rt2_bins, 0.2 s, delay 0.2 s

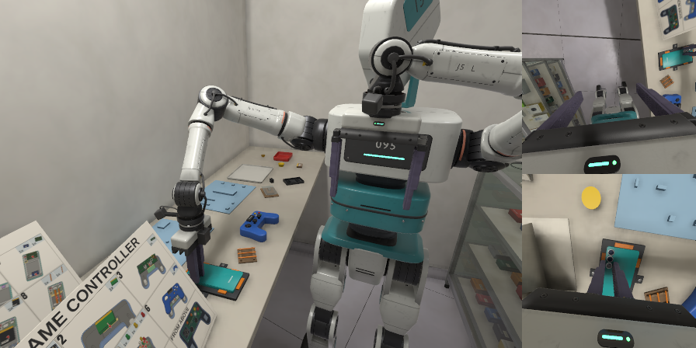R 424 -435 35, 0 -1 -100, -99 -11 0, 18. L 373 -15 348, 0 0 -100, 0 -100 0, 128. Base. Camera 931 3 611, -84 -39 -38, -41 91 -1

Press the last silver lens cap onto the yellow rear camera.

0 128 128 129 129 128 128 196 128 128 128 128 128 128 0 128 128 128
